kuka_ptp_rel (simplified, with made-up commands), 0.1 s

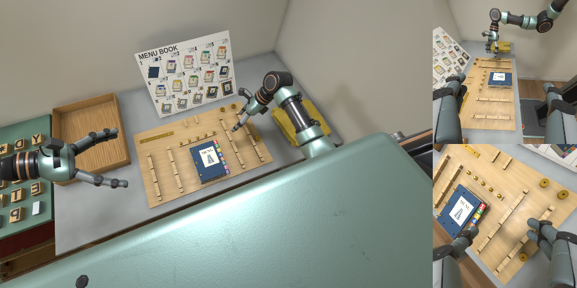R joints 7 23 91 46 -89 53, 486 -278 136, 14 40 -91, 64 -73 -22, 82, tips 0 -54 146, 12 45 146, -12 46 146. L joints -2 37 122 96 -85 30, 381 143 355, 0 -87 -50, -100 0 0, 126, tips 0 75 145, 12 -74 147, -12 -74 147. Torso joints 875. Base. Camera 111 -24 816, 41 -16 -90, -37 -93 0

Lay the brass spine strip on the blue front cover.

R: PTP_REL {A1 2.97, A2 -4.55, A3 -3.81, A4 -8.38, A5 -0.84, A6 -5.72}
R: GRIP(63.0)
R: SET_thumb({thumb_x 0.0, thumb_y 2.3, thumb_z -0.1})
R: SET_index({index_x 0.0, index_y -6.6, index_z -8.0})
R: SET_middle({middle_x 0.0, middle_y -6.6, middle_z -7.8})
L: PTP_REL {A1 -0.03, A2 -0.02, A3 0.10, A4 -0.05, A5 0.01, A6 0.06}
